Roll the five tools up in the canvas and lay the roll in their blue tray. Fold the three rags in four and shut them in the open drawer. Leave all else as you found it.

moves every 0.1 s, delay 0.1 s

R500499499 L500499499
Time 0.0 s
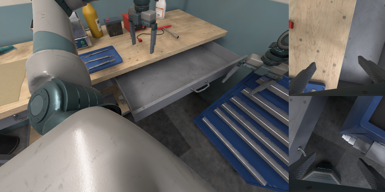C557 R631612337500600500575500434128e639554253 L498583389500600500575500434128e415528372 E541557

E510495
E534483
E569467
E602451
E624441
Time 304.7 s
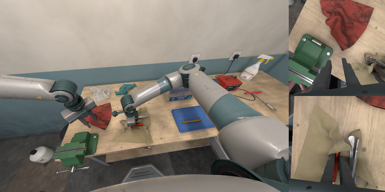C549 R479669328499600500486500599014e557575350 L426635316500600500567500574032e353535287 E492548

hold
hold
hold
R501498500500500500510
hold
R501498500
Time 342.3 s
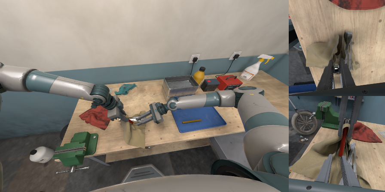C549 R487656329417552483480501598026e621591324 L472645329531595505481501598019e374548312 E492548

R494497504499500513500
R493498501499500508500
R492499500
R490501498
R488503497
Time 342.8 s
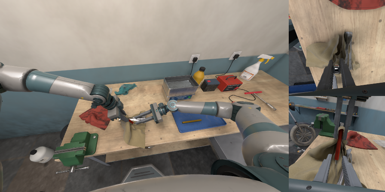C549 R485655331409538482481500598031e622605315 L472645329531595505481501598019e374548312 E492548

R485504496
R484505496
R484505496e486505508
R485505496e487505507
R488504496e489503506
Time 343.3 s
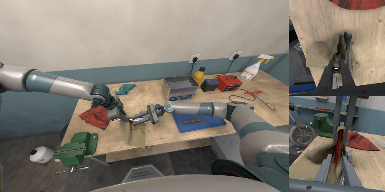C549 R479657330409537482481500598031e618607317 L472645329531595505481501598019e374548312 E492548

R490503497e491503505
Re494502503
R497501498
hold
hold
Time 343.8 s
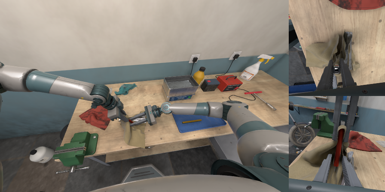C549 R475659329409538482481500598031e615608319 L472645329531595505481501598019e374548312 E492548

hold
R500499499500500500493
hold
R500499499500500500493
hold
R500499499500500500493
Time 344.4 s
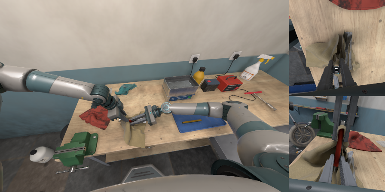C549 R475659329409537482481500598017e615608319 L472645329531595505481501598019e374548312 E492548

hold
R499499500500500500495
R499499499
R499499498500500500495
hold
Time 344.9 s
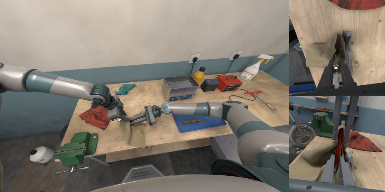C549 R475659329409538482481500598014e615609319 L472645329531595505481500598019e374548312 E492548

hold
hold
hold
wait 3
L500499498500500500513
hold
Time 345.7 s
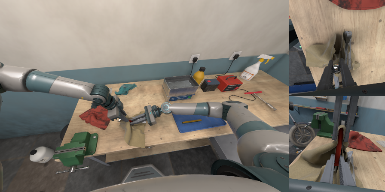C549 R475659329409538482481500598014e614608319 L472645329531595505481501598019e374548312 E492548

hold
R500498499
hold
hold
hold
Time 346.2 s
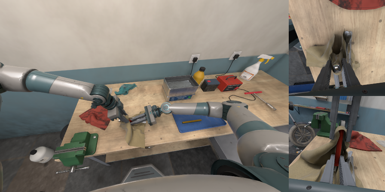C549 R475659329409538482481500598014e615608319 L472645328531595505481501598032e374548312 E492548

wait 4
L499497499
L498494499
L497491498
L496489498
L495488498
L495488498
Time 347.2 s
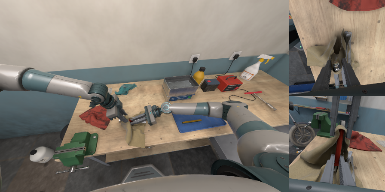C549 R475659329409538482481500598014e615608319 L471642328531595505481501598032e373547311 E492548

L495488498
L495487498
L496487498e495491495
L496488498e497490496
L497491498e498493497
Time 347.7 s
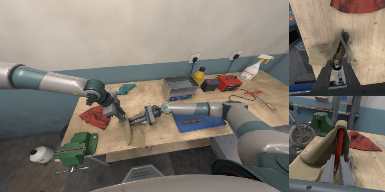C549 R475659329409538482481500598014e615608319 L469637328531595505481501598032e370543309 E492548

L497493498e497494497
L498495498
hold
hold
hold
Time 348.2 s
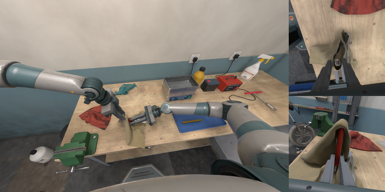C549 R475659329409538482481500598014e615608319 L468635328531595505481501598032e370541308 E492548

hold
hold
hold
hold
hold
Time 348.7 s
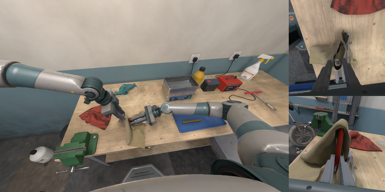C549 R475659329409538482481500598014e615608319 L468635328531595505481501598032e370541308 E492548

hold
hold
hold
hold
hold
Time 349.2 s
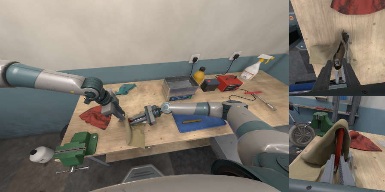C549 R475659329409538482481500598014e615608319 L468635328531595505481501598032e370541308 E492548

hold
hold
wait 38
R500498499500500501490
hold
hold
